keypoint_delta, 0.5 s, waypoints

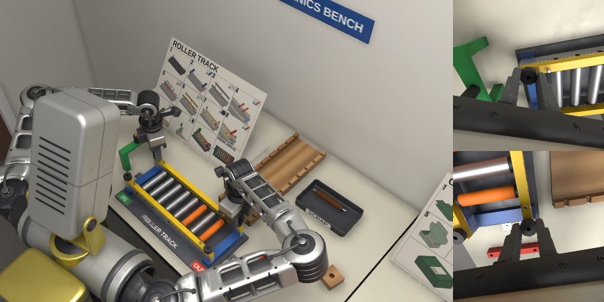R 34 1111 722, 0 100 0, 65 0 76, 23. L -216 1111 968, 0 100 0, 38 0 -93, 24. Base. Camera 1208, 0 75 66, 100 0 0

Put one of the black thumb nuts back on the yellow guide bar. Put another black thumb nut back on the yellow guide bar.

R500501500491500488509500511 L500501500506500486495500514
